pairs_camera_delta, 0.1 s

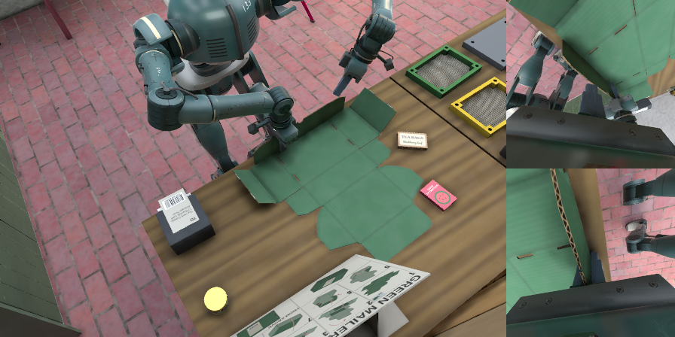R 90 -70 1156, 9 53 84, -55 -67 49, 4. L 255 -232 1102, -37 64 68, -25 63 -73, 0. Base. Camera 957, -9 -53 -84

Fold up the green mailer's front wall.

R: position x=+0 y=+2 z=+6 rotation rx=+0.4 ry=-0.2 rz=+0.1 grip=+3 | L: position x=-7 y=-41 z=+37 rotation rx=-5.3 ry=+6.7 rz=+5.8 | base forward=+0 left=+0 turn_left=+0.0
